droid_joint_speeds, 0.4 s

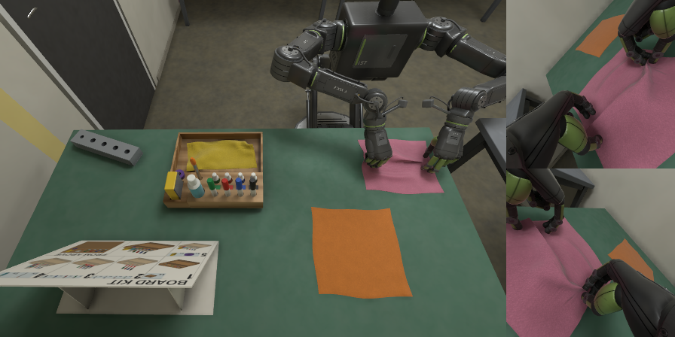R joints 106 35 -104 104 71 -60 59, 531 -79 15, 0 0 -100, 95 31 0, 0, tips 19 38 123, 24 54 125, 6 47 125, -10 43 56, -22 41 51. L joints 89 40 -81 105 -117 72 -130, 532 107 15, 0 -1 -100, -95 31 0, 40, tips 15 -19 125, 24 -73 125, 6 -74 125, -10 -41 66, -21 -39 59. Torso joints 215. Base. Camera 1000 -475 760, -51 -2 -86, 0 100 -2

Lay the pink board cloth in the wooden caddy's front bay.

[0.00, 0.00, 0.00, -0.01, 0.00, 0.00, 0.00, 1.00, 0.000, 0.000, 0.000, 0.000, 0.000, 0.000, 0.000, 0.000, 0.000, 0.000, 0.000, 0.000, 0.000, 0.000, 0.000, 0.00, 0.00, 0.00, -0.01, 0.00, 0.00, 0.00, 0.81, 0.000, 0.001, -0.001, 0.000, 0.011, 0.000, 0.000, 0.010, 0.000, 0.000, 0.000, 0.000, 0.000, 0.000, 0.000, 0.000, 0.000, 0.000, 0.000]
